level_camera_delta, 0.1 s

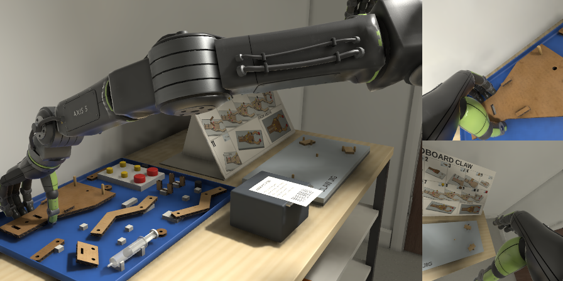R 329 90 1028, 0 100 0, -29 0 96, 96, tips 15 -12 123, 21 106 124, 4 106 125, -13 107 122, -28 104 102. L -326 427 797, 0 100 0, 85 0 -53, 51, tips 15 -11 124, 21 -77 125, 4 -77 125, -13 -76 122, -28 -74 109. Base. Camera 450, 0 33 94, 100 0 0

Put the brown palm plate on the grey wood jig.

R500500500 L500500500500500500484t500488499i500505500m500503500r500502500l500501500 B500500500
